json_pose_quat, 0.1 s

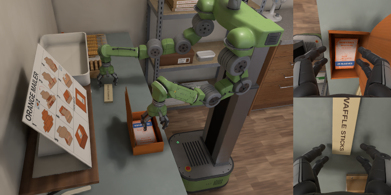R 662 -284 814, 0 0 -100, 100 3 0, 88, tips 19 -50 147, 18 54 146, -18 47 147, -18 -46 147. L 472 260 932, 10 1 -100, 100 1 10, 81, tips 18 48 147, 18 -48 146, -18 -48 146, -18 48 147. Base. Camera 718 1112 1889, -18 -73 -66, -98 21 3
{"right": {"position": [0.662, -0.284, 0.814], "rotation": [0.001, 0.695, 0.719, 0.002], "gripper": 0.088, "thumb": [0.019, -0.050, 0.147], "index": [0.018, 0.054, 0.146], "middle": [-0.018, 0.047, 0.147], "ring": [-0.018, -0.046, 0.147]}, "left": {"position": [0.472, 0.260, 0.932], "rotation": [0.033, 0.704, 0.709, 0.037], "gripper": 0.081, "thumb": [0.018, 0.048, 0.147], "index": [0.018, -0.048, 0.146], "middle": [-0.018, -0.048, 0.146], "ring": [-0.018, 0.048, 0.147]}, "base": [0.000, 0.000, 0.000]}

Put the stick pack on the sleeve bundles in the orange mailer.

{"right": {"position": [0.666, -0.241, 0.836], "rotation": [0.000, 0.713, 0.701, 0.002], "gripper": 0.081, "thumb": [0.019, -0.048, 0.147], "index": [0.018, 0.049, 0.146], "ring": [-0.018, -0.047, 0.147]}, "left": {"gripper": 0.080}}
